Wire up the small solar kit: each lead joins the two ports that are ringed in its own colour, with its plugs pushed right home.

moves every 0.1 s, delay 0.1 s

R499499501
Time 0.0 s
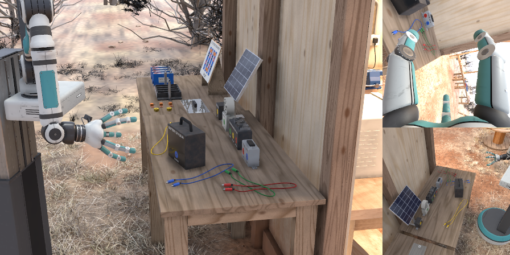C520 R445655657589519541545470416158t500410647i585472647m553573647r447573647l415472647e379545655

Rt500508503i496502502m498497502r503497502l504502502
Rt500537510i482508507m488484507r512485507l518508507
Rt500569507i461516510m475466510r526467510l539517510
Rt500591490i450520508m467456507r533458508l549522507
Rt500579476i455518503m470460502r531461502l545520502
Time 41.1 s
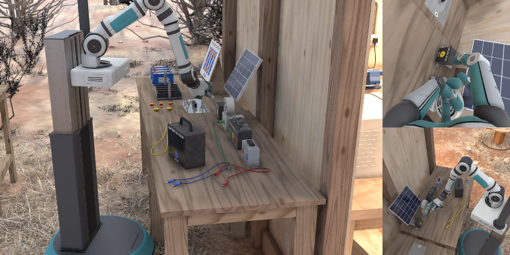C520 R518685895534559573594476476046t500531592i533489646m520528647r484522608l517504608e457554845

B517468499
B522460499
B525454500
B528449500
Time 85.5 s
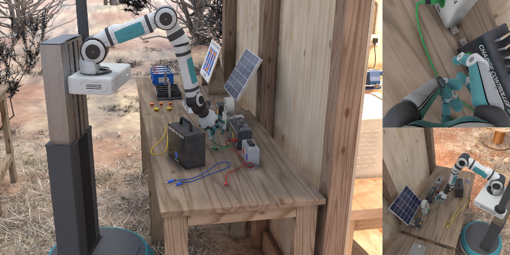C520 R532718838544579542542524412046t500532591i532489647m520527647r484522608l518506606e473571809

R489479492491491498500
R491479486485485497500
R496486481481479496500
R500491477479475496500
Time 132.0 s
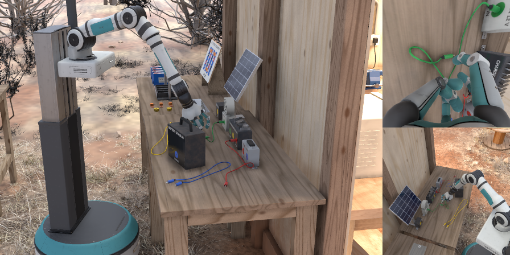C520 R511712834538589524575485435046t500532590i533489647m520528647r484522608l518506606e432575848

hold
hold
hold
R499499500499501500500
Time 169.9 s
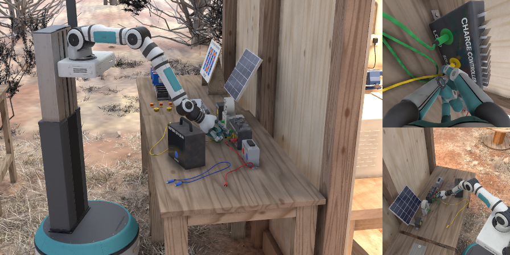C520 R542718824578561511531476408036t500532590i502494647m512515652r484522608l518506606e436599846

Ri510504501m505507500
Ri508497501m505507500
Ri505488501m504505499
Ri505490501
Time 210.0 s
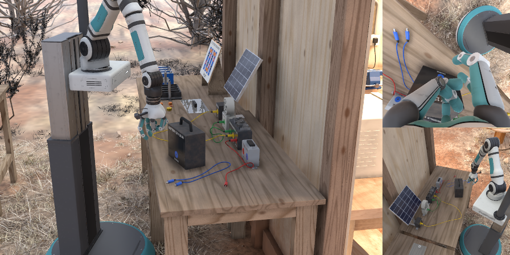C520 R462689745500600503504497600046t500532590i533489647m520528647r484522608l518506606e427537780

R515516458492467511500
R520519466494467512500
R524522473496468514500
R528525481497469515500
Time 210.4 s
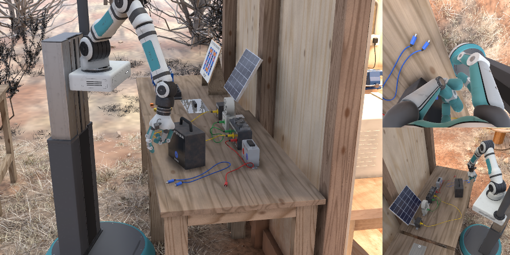C520 R469697725484598488451503587047t500532591i533489647m520528647r484522608l518506606e437549773

R530527486498472514500
R528527491499476512500
R524527495499481510500
R517524498499487507500
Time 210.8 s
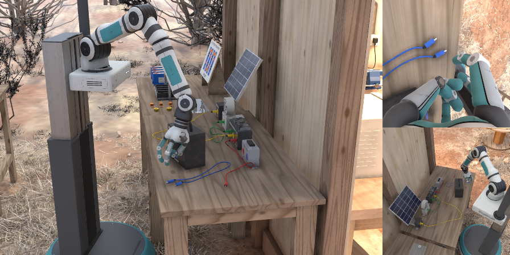C520 R482709719472593477422491561046t500532591i533489647m520528647r484522608l518506606e450566771

R510519500499493504500
R504510500500497501500
hold
hold
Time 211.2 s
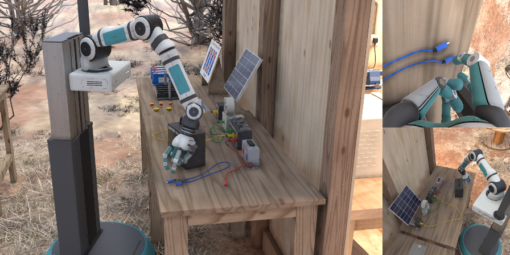C520 R486716718469591474417487554047t500532590i533489647m520528647r484522608l518506606e456576771

R499499501
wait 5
R499499501
hold
R500499501
hold
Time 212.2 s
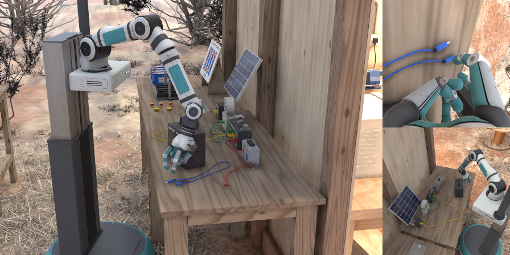C520 R485716719469592474417487554047t500532590i533489647m520528647r484522608l518506606e456576771

hold
R501507500499501500500
R503515499499503500500
R504519499499503500500
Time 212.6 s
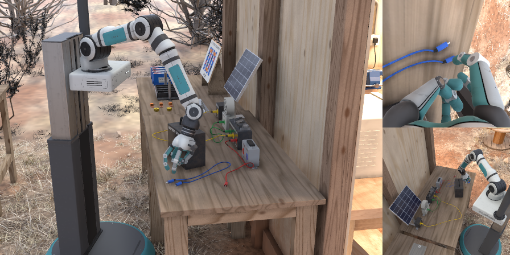C520 R486717719469591474417488554047t500532591i533489647m520528647r484522608l518506606e457578771

R503517499500503500500
R501514500
R500509500
R500504501
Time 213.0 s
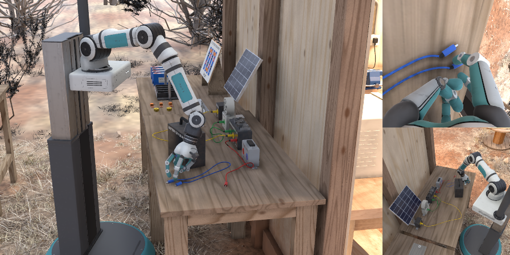C520 R488725718467591475419487558047t500532590i533489647m520528647r484522608l518506606e459586770

hold
hold
hold
Ri492503501m495493501
hold
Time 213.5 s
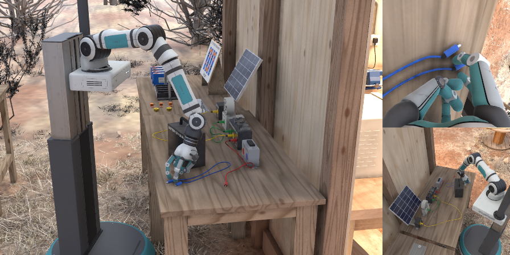C520 R488726718468591475419487558047t500532591i533489647m520528647r484522608l518506606e459587770

Ri492503501m495493501
Ri492503501m495493501
Ri492503500m495493500
Ri492502500m495493500
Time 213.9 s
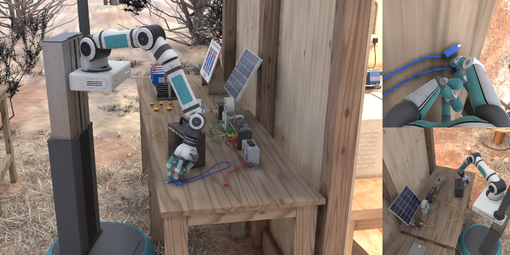C520 R488726718468591475419487558041t500532590i525492648m515521649r484522608l518506606e459587770

R499500500i491503499m495493500
Ri491503499m495493500
Ri492502499
Ri491502498m494490497
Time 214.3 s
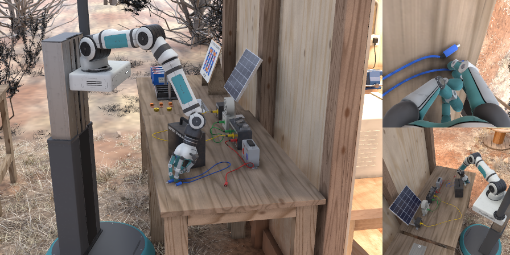C520 R488726718467591475419487558037t500532591i516495649m512517651r484522608l518506606e459587770

Ri489503496
Rm495491497
Ri492502497m496493497
Rm497494498
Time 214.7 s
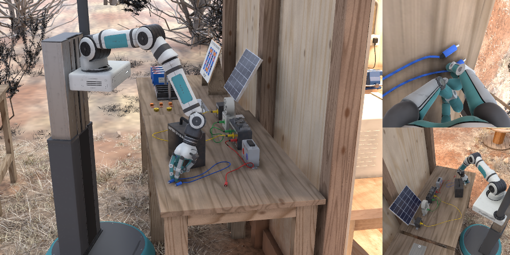C520 R488725718467591474419487558036t500532590i511496649m510515651r484522608l518506606e459587770

Ri496502498
hold
hold
R495490498500501498500
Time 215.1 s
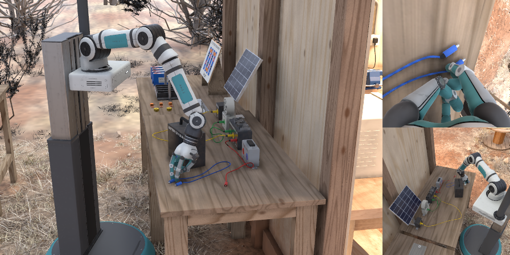C520 R488725718467591474419487558036t500532591i511496649m510515651r484522608l518506606e459587770

R491477494500504496500
R482475489502511490500i498503499
R473484488503519484500m499496499
R476492496504525482500i500504499m499495499
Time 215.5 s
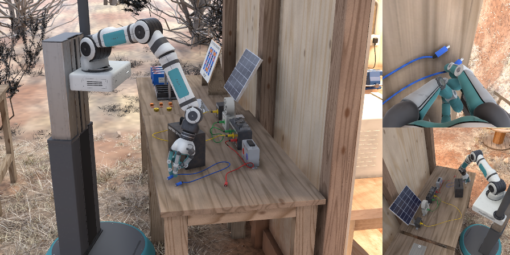C520 R484719716472593478423492564034t500532590i508495648m507514651r484522608l518506606e454578768

R485497508505527482500m498495499
R492498516505528483500m498494498
R495495518504529484500m498494498
R496493517503530485500
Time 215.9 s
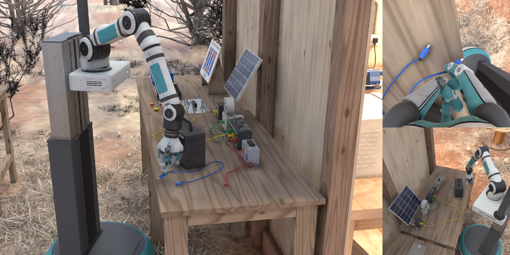C520 R478717718492599491454504589034t500532591i509495648m507513651r484522608l518506606e445569763

R496492516503530487500
R495492514504531489500
R493493512504531491500
R491494510504532492500
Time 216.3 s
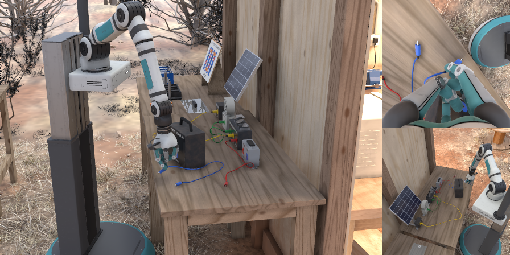C520 R476714724509600496499504600033t500532590i509495648m507513651r484522608l518506606e439561763

R489494510505532493500
R489495509506532495500
R489497509508532496500
R489499510509531496500
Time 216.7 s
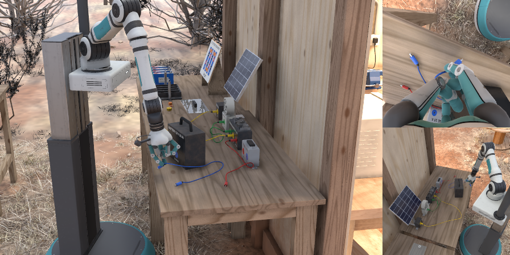C520 R472712728517598497546495589033t500532590i509495648m507513651r484522608l518506606e435557763

R490500511510531496500
R492501511511531497500
R492502513513531497500
R493502514513530497500
